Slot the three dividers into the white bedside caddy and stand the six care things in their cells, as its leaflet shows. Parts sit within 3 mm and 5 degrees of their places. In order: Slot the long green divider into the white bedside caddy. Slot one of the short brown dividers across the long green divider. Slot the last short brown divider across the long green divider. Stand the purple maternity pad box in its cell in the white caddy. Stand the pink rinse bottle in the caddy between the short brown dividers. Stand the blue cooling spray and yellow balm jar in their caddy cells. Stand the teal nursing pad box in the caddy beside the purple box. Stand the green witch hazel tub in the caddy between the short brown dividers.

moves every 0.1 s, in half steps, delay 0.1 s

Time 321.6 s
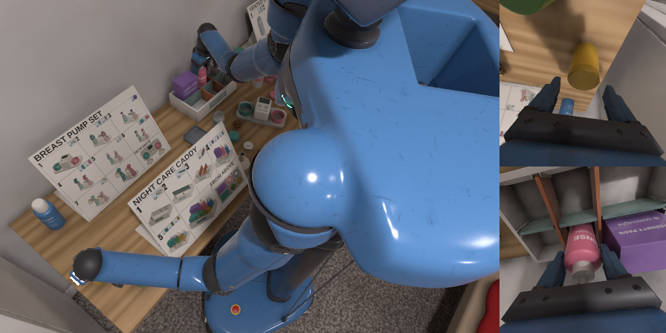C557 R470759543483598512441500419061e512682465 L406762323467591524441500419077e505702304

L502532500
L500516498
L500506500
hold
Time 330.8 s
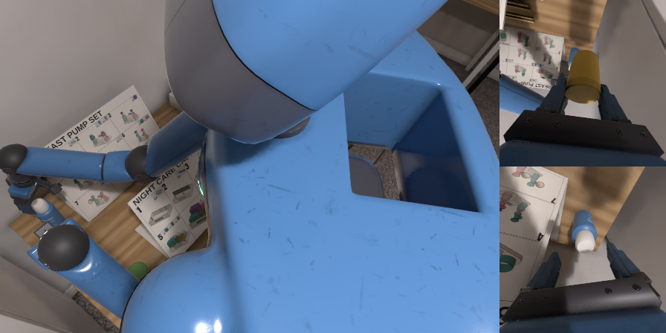C557 R359742368479598502489500401083e452685368 L408691317452581533441498419057e482703271

hold
R498516498500500500493
R498536498
R497560496
R497578494
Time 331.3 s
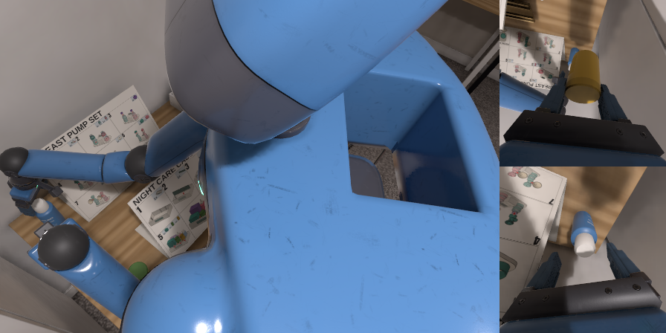C557 R359747368479598502489500401083e451684368 L408691317452581533441498419057e482703271

R497578496500500500493
R498566498
R500540500500500502500
R502520500
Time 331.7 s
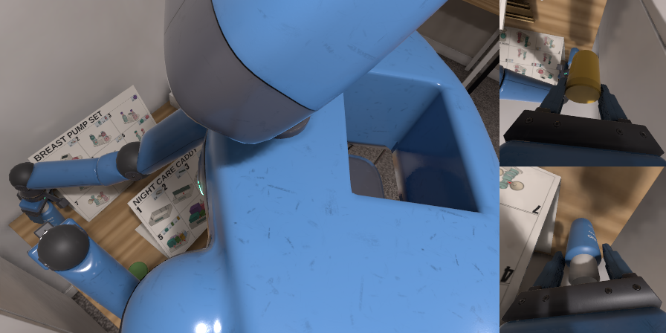C557 R358763367480598502489500401069e446680367 L408691317452581533441498419057e482703271

R502508500
hold
hold
R500500500500500500493
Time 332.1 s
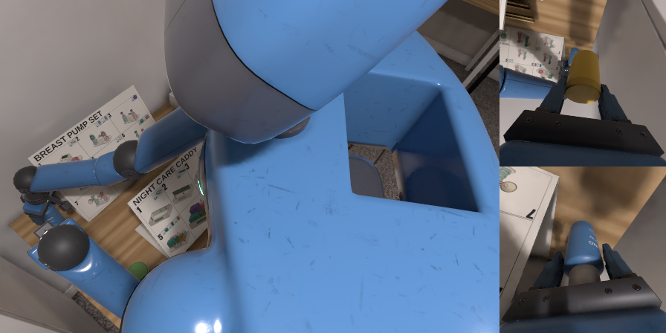C557 R358766367479598502489500401069e445679367 L408691317452581533441498419057e482703271

hold
hold
hold
hold
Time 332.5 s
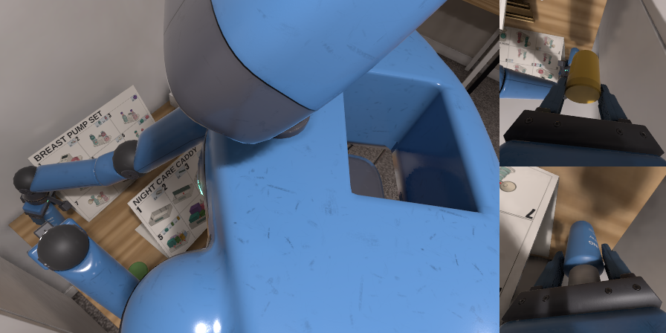C557 R358766367479598502489500401062e445679367 L408691317452581533441498419057e482703271

R502498500500500500493
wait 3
R500498500500500500493
R500498500500500500504
hold
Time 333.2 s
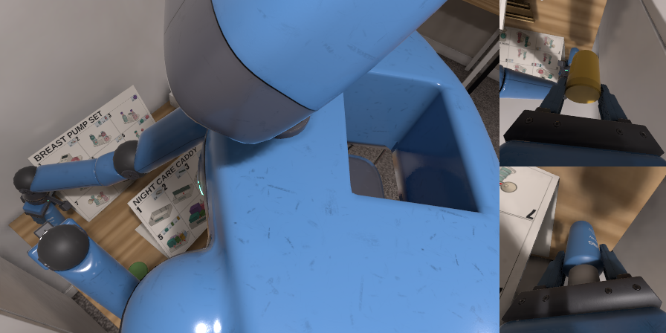C557 R359766367479598502489500401059e445679367 L408691317452581533441498419057e482703271

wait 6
R498498498
hold
hold
hold
R500488500
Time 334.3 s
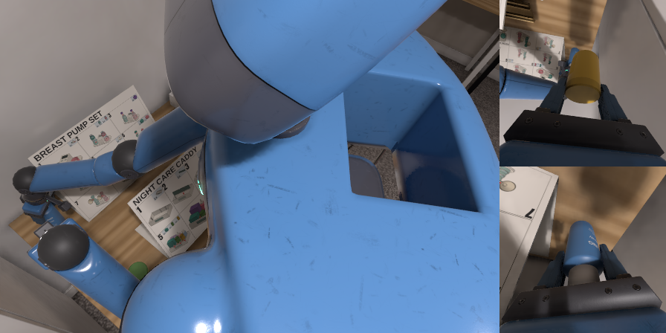C557 R358766366479598503489500401059e445678367 L408691317452581533441498419057e482703271

R500474498
R504448498
R509422495
R515406490
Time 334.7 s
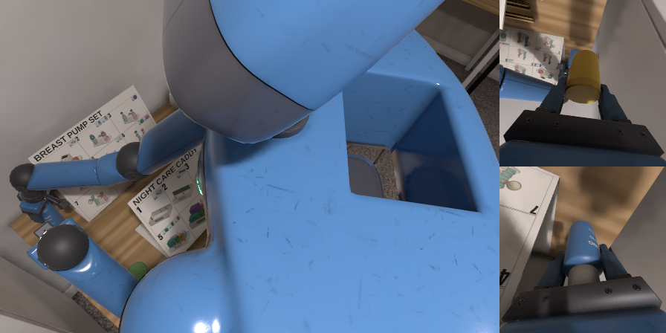C557 R358760366479598502489500401059e448682367 L408691317452581533441498419057e482703271

R526402483
R539408475
R549418466
R557430461
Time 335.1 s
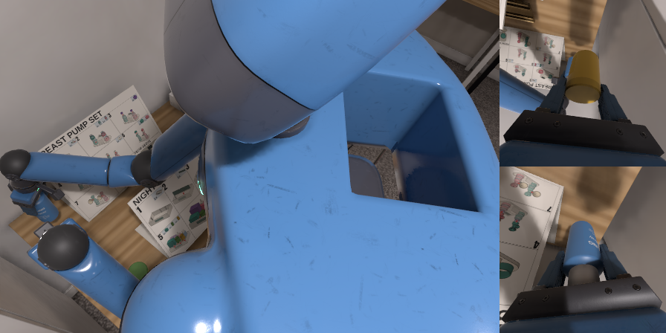C557 R364740363479598502489500401059e456688366 L408691317452581533441498419057e482703271

R561440459
R548458468
R531474480
R515486492
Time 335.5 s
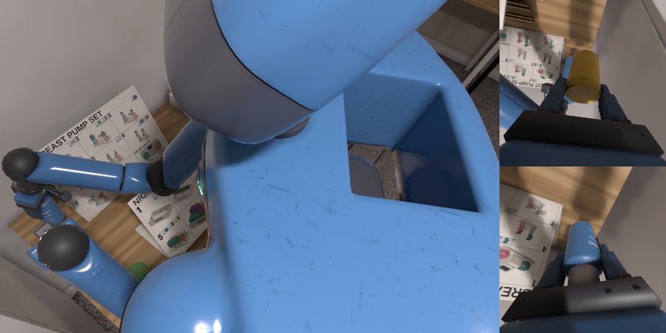C557 R376727355479598502489500401059e464693363 L408691317452581533441498419057e482703271

hold
hold
hold
hold
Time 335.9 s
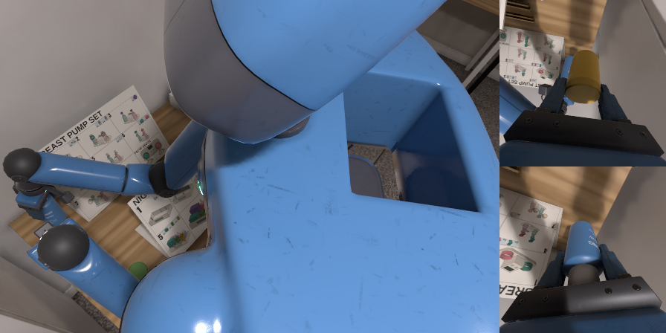C557 R377725354479598502489500401059e465693363 L408691317452581533441498419057e482703271

B498497498
B495491494
B492483491
B489476487
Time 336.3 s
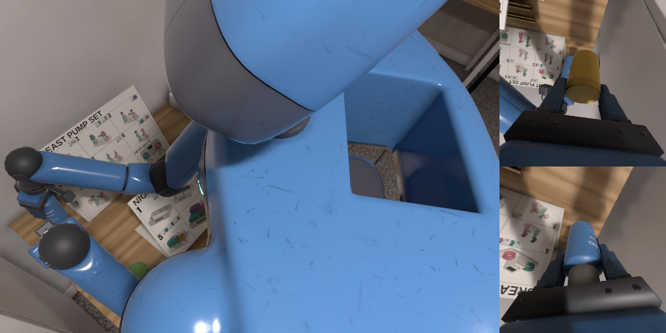C557 R378726356480598503488501401059e466693365 L409691319453581534440499420057e483703273

B485471483
B483466480
B481462478
B479459476
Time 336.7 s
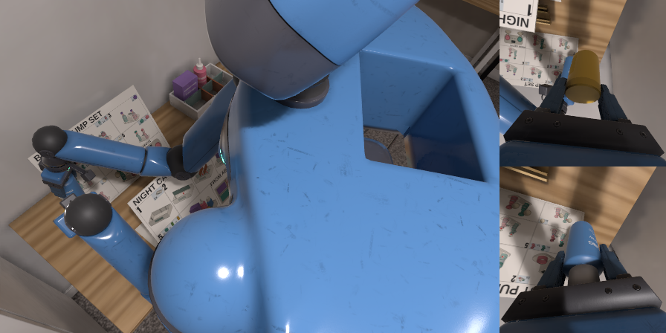C557 R388726375480598504483500401059e476693379 L417691337454581536436498423057e488703286

B477457474
B477456474
B477456474
B478457474
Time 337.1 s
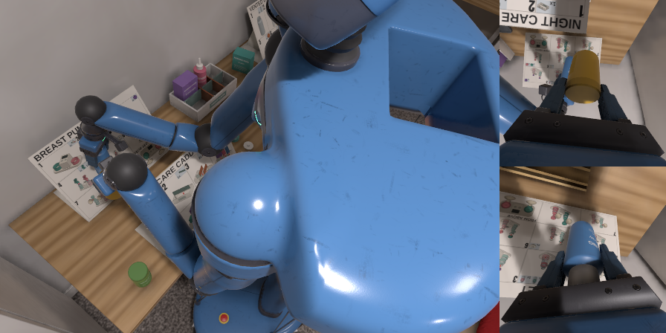C557 R406725403480598505476500403059e494693400 L431691363457581539431498428057e498703307

B479458475
B481462478
B483466480
B485471483
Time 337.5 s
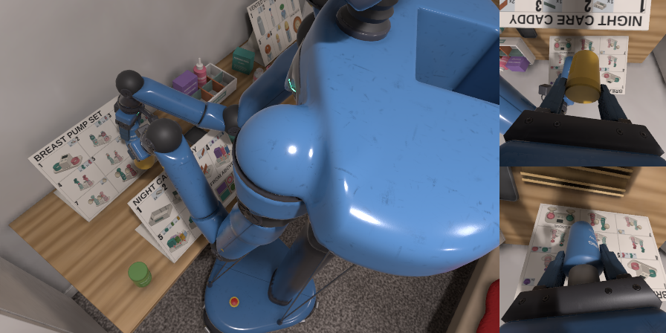C557 R425725429480598506469500405059e512693420 L447691387460581542425498433057e510703326

B488476486
B492483490
B495490494
B498495497
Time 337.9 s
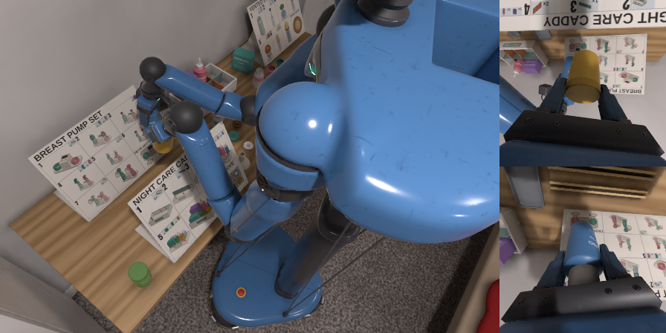C557 R437725443480598507465500407059e523693430 L457691401462581544423498437057e517703336

B500493496
B502485492
B502475487
B503465482
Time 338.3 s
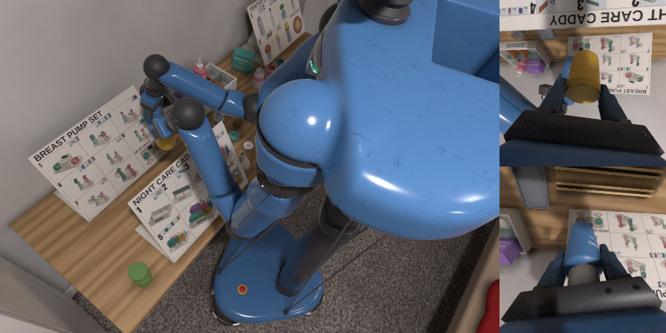C557 R439725447481598509463501407059e526693434 L458691404463581545421499438057e518703341

B503456477
B503449474
B503445472
B504442470
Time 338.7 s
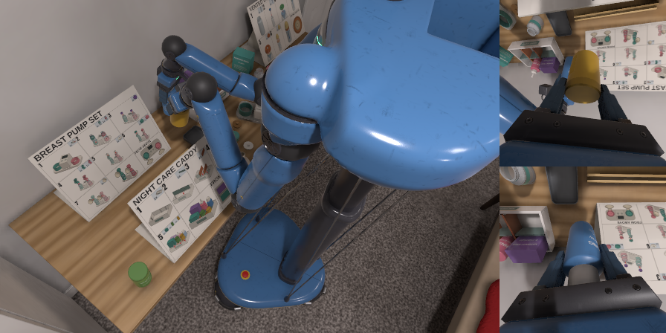C557 R450726475481598509457500410059e536693455 L467691431466581547417498444057e522703362

B504442470
B504443470
B503446471
B503450474
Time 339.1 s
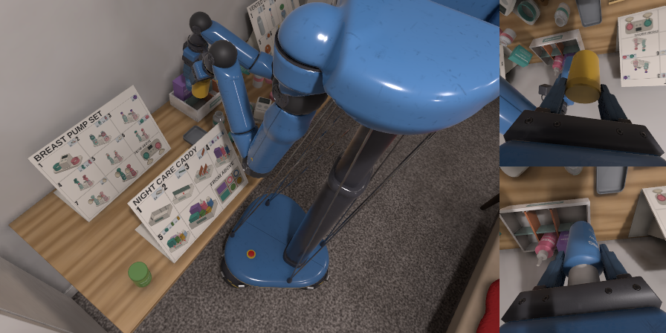C557 R469726510482598511449500414059e552693482 L482691464471581550413498451057e529703390

B503456478
R500496494 B503464481
B502473486
B501483491
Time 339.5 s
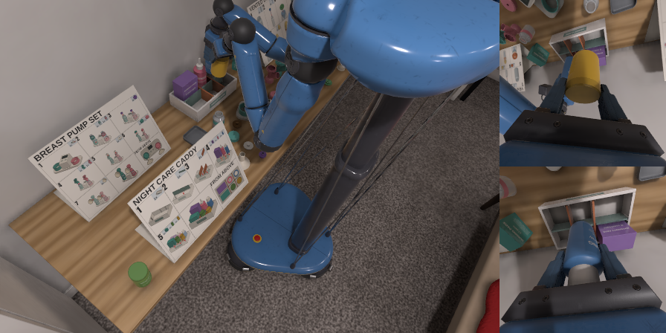C557 R486726536483598512443500418059e566693501 L496691490474582552409498458057e537703412

hold
hold
hold
hold
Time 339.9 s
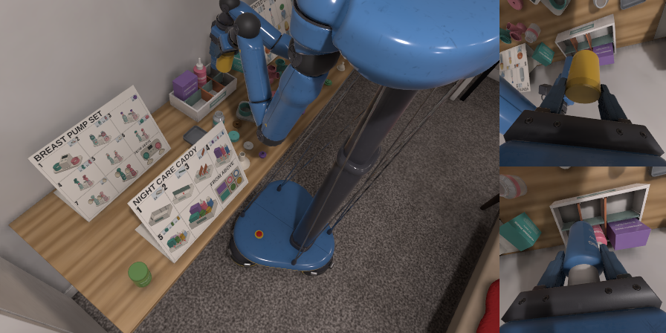C557 R490726541483598512441500419059e570693505 L498691494475581552409498459057e539703417

hold
hold
hold
hold
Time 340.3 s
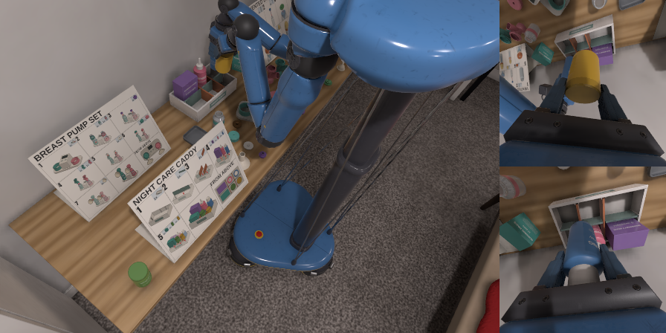C557 R489725540483598512441500419059e570693505 L498691494475581553409498459057e539703416

hold
hold
R493500509
R487504527
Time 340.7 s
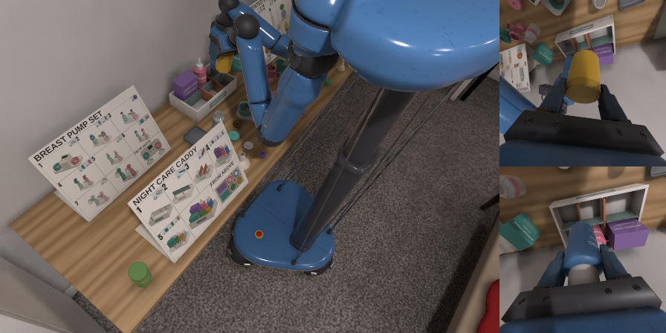C557 R489725540483598512441500419059e570693505 L498691494475581552409498459057e539703416

R480512550
R473522565
R474540563
R478554551
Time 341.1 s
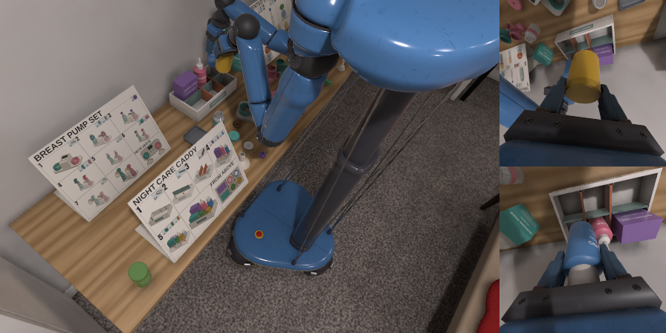C557 R485729550483598512441500419059e565689510 L498691494475581552409498459057e539703416

R486560530
R495558513
R500542504500500500500
R500522500
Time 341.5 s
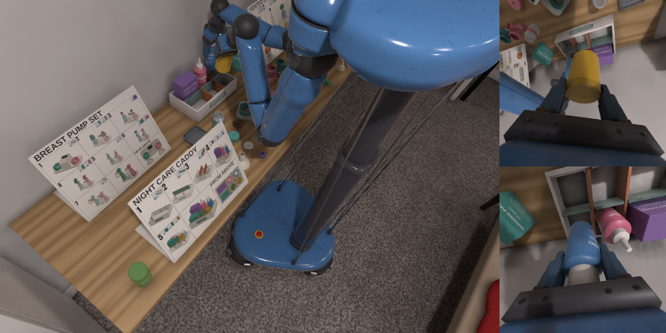C557 R481742558484598512441500419059e562686514 L498691494475581552409498459057e539703416

R501508497
hold
hold
hold
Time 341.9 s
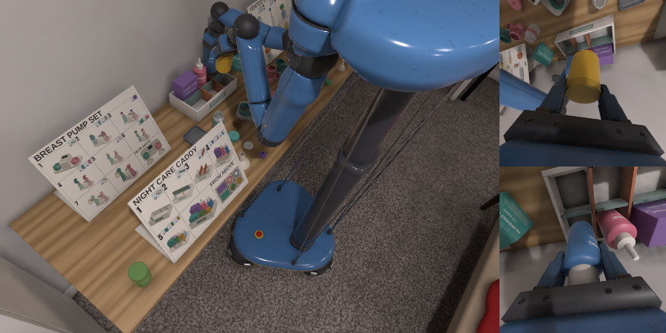C557 R481745558484598512441500419059e562686514 L498691494475581552409498459057e539703416

hold
hold
R503498501
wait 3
R503512501
